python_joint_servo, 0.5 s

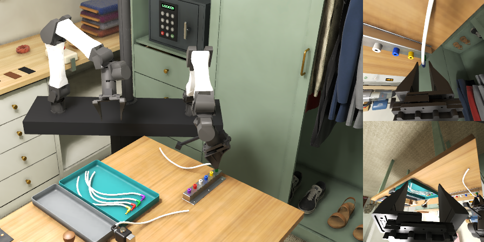R joints 59 2 112 46 114 50, 265 -33 123, 51 6 -86, -8 100 3, 75. L joints -3 31 87 53 121 76, 483 376 59, 10 52 -85, -99 14 -3, 26. Camera 1878 222 1056, -86 1 -50, 0 100 2
right.servo_j([1.026, 0.029, 1.952, 0.806, 1.983, 0.879])
right.gripper.move(0.075)
left.servo_j([-0.059, 0.549, 1.526, 0.918, 2.111, 1.335])
left.gripper.move(0.026)

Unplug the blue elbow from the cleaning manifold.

left.servo_j([-0.062, 0.554, 1.518, 0.926, 2.109, 1.334])
left.gripper.move(0.013)
